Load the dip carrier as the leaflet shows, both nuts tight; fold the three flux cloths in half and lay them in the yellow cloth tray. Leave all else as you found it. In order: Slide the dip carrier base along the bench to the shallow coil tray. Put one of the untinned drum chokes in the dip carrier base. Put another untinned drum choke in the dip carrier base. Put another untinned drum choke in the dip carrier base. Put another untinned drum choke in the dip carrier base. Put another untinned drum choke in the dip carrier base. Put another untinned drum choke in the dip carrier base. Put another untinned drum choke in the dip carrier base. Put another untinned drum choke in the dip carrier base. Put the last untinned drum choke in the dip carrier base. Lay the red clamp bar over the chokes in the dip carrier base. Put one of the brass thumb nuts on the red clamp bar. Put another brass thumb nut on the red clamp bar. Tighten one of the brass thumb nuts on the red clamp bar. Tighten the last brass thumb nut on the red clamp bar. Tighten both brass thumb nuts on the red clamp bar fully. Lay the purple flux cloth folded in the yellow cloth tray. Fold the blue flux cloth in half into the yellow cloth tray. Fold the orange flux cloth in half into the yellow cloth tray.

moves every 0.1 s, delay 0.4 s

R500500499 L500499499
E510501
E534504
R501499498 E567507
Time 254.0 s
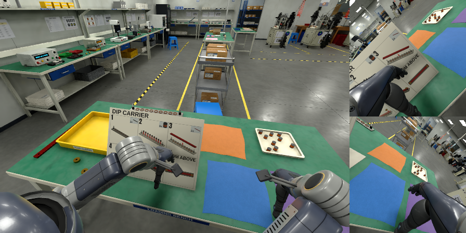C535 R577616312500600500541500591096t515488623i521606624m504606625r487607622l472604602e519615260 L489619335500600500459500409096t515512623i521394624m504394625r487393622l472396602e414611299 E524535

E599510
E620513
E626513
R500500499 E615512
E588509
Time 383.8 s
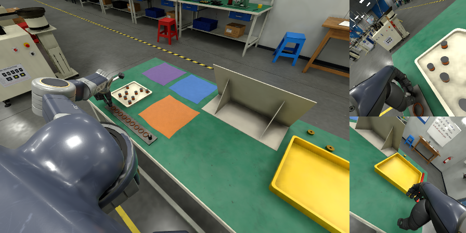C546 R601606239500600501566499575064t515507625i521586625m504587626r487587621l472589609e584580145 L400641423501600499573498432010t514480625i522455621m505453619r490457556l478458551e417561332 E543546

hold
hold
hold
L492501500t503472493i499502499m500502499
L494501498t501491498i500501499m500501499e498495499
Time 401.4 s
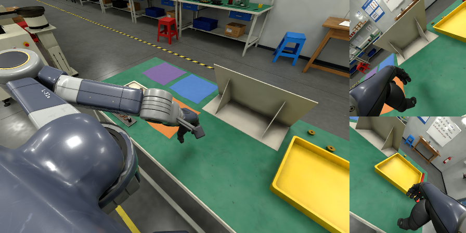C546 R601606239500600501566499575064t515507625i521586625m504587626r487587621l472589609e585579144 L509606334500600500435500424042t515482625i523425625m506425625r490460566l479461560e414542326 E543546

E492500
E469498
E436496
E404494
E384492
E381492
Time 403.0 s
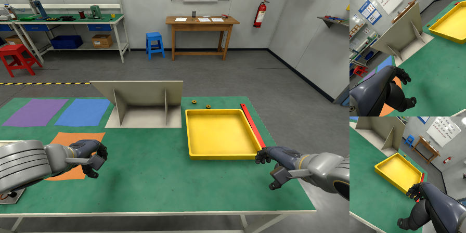C543 R568607306500600501497499600064t515507625i521586625m504587626r487587621l472589609e621580226 L438607312500600500500500400042t515482625i523425625m506425625r490460566l479461560e372543242 E500543

Le497516501
Le496524501
Le497522501
hold
L501499499
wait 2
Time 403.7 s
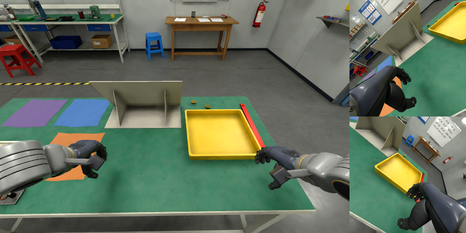C543 R568607306500600501497499600064t515507625i521586625m504587626r487587621l472589609e621580226 L438607312500600500501500400042t515482625i523425625m506425625r490460566l479461560e371549242 E500543

hold
B500499500
B499494500
B497486500
B495478500
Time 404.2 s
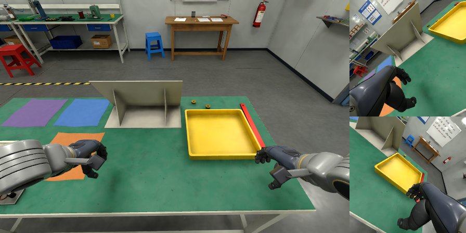C543 R568606306500600501497499600064t515507625i521586625m504587626r487587621l472589609e621580226 L438606312500600500501500400042t515482625i523425625m506425625r490460566l479461560e371551243 E500543

B493470501
B491462501
B490456501
B489450500
B488445500
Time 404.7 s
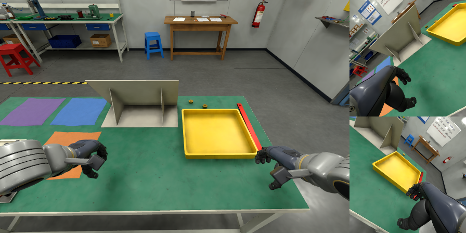C543 R568606306500600501497499600064t515507625i521586625m504587626r487587621l472589609e620580226 L439607311500600500500500400042t515482625i523425625m506425625r490460566l479461560e370551243 E500543

B487441501
B486437501
B486434501
B485433501
B485433501
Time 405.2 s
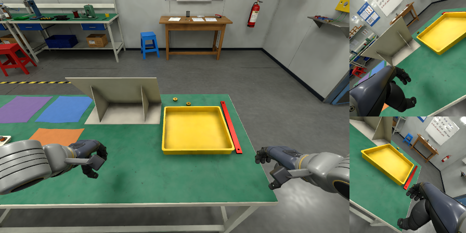C543 R568606306500600501497499600064t515507625i521586625m504587626r487587621l472589609e618580226 L438607311500600500500500400042t515482625i523425625m506425625r490460566l479461560e368551243 E500543

B485433501
B486434501
B486436501
B487440501
L499500499 B487444501
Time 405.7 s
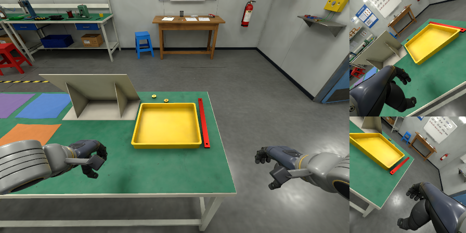C543 R568606306500600501497499600064t515507625i521586625m504587626r487587621l472589609e617580227 L438606312500600500501500400042t515482625i523425625m506425625r490460566l479461560e367551244 E500543

B489449501
B490455501
B491462500
B493468500
B495476500
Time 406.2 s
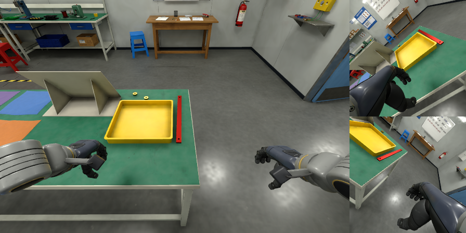C543 R568607306500600501497499600064t515507625i521586625m504587626r487587621l472589609e617580227 L438606312500600500501500400042t515482625i523425625m506425625r490460566l479461560e368551244 E500543

B496484501
B498492500
B500497502
B500496507
B500491514
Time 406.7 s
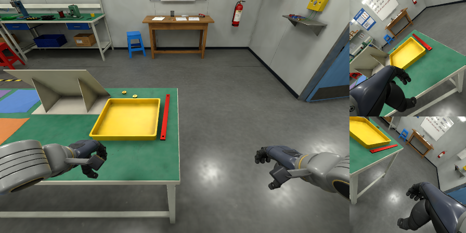C543 R567607306500600501497499600064t515507625i521586625m504587626r487587621l472589609e619580226 L438606312500600500501500400042t515482625i523425625m506425625r490460566l479461560e369551243 E500543

B500485520
B501481526
B501476533
B501472540
B501469546
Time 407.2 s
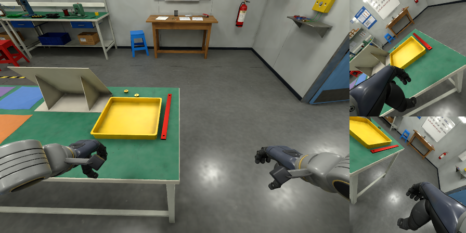C543 R568606306500600501497499600064t515507625i521586625m504587626r487587621l472589609e621580225 L439607312500600500501500400042t515482625i523425625m506425625r490460566l479461560e372551244 E500543

B501466551
B502462556
B503458560
B503455565
B503452569
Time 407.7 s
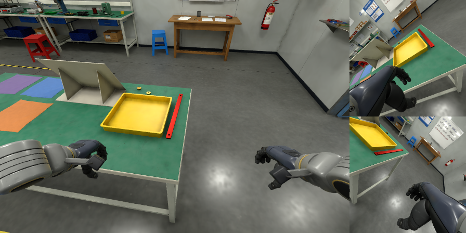C543 R568606306500600501497499600064t515507625i521586625m504587626r487587621l472589609e619580224 L438607312500600500500500400042t515482625i523425625m506425625r490460566l479461560e370551245 E500543

B503450573
B503448576
B504446578
B504445580
B504444582
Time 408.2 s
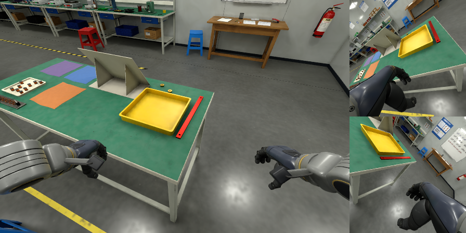C543 R568606306500600501497499600064t515507625i521586625m504587626r487587621l472589609e618580223 L438607312500600500501500400042t515482625i523425625m506425625r490460566l479461560e369551246 E500543

B505443583
B505443583
B504443582
B504444582
B504444581
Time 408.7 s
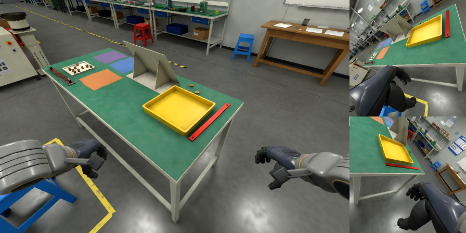C543 R568606306500600501497499600064t515507625i521586625m504587626r487587621l472589609e618580222 L438606312500600500501500400042t515482625i523425625m506425625r490460566l479461560e369551247 E500543

B504446579
B504448576
B504450573
B503451570
B503454567
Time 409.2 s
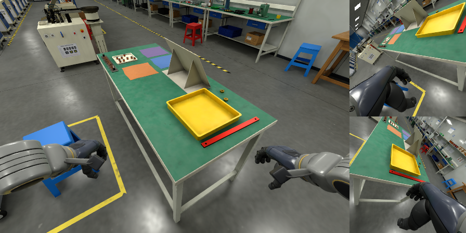C543 R568606306500600501497499600064t515507625i521586625m504587626r487587621l472589609e618580223 L438606312500600500501500400042t515482625i523425625m506425625r490460566l479461560e369551247 E500543

B502458562
B502461557
B502464552
B501468547
B501472541
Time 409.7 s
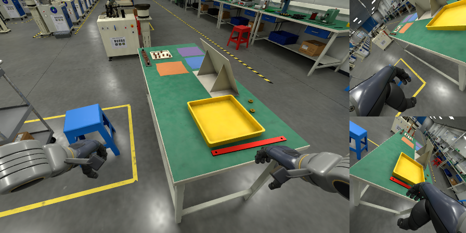C543 R568607306500600501497499600064t515507625i521586625m504587626r487587621l472589609e618580223 L438606312500600500501500400042t515482625i523425625m506425625r490460566l479461560e369551246 E500543

B501476535
B501480528
B500485522
B500490515
B500494509
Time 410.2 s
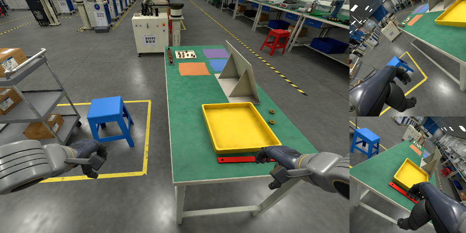C543 R568607306500600501497499600064t515507625i521586625m504587626r487587621l472589609e619580224 L438606312500600500501500400042t515482625i523425625m506425625r490460566l479461560e370551244 E500543

B500497503
B500495500
B500489499
B500482500
B500475500
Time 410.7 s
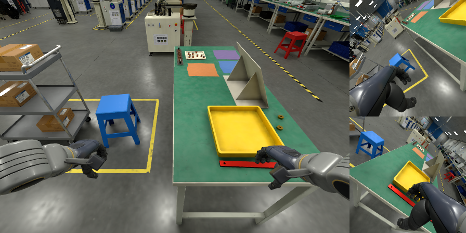C543 R568607306500600501497499600064t515507625i521586625m504587626r487587621l472589609e621580226 L438606312500600500501500400042t515482625i523425625m506425625r490460566l479461560e371551243 E500543

B500469500
B500463500
B500458500
B500453500
B500449500
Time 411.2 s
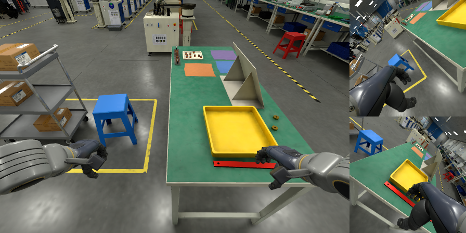C543 R568606306500600501497499600064t515507625i521586625m504587626r487587621l472589609e620580226 L439607312500600500501500400042t515482625i523425625m506425625r490460566l479461560e370551243 E500543

B500444500
B500440499
B500437499
B500434500
B500432500
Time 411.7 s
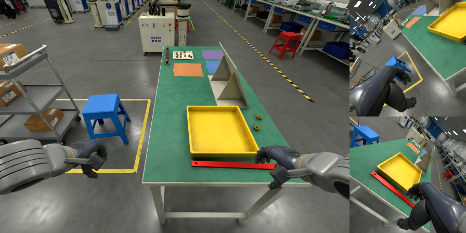C543 R568606306500600501497499600064t515507625i521586625m504587626r487587621l472589609e618580226 L438607312500600500500500400042t515482625i523425625m506425625r490460566l479461560e368551243 E500543

B500430500
B500429499
B500429499
B500430500
B500430500
